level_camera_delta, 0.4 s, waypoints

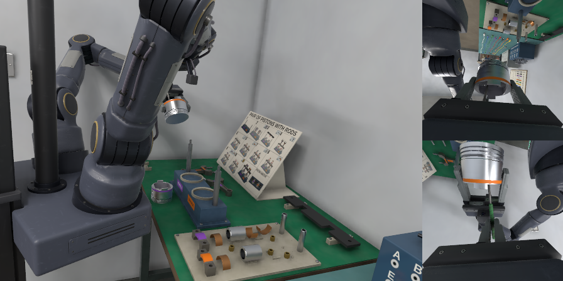R -136 66 959, -45 56 70, -80 10 -59, 7. L -95 154 935, 49 31 -81, 86 0 51, 72. Base. Camera 484, 3 25 97, 100 -10 0

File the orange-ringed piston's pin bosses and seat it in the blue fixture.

R500498501501500500493 L500500500500500500490
